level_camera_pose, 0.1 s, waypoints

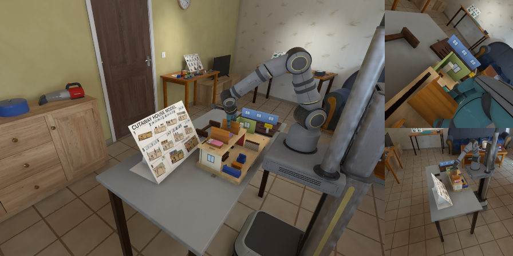R 224 477 965, -2 100 -2, 60 2 80, 18, tips 12 24 105, 20 55 106, 6 54 105. Base. Camera 637, 1 46 89, 100 -2 0
R556619491498600498560502580018t500500500i500500500m500500500 B500500500

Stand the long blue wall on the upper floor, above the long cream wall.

R556608491498600499559502580018i500499500
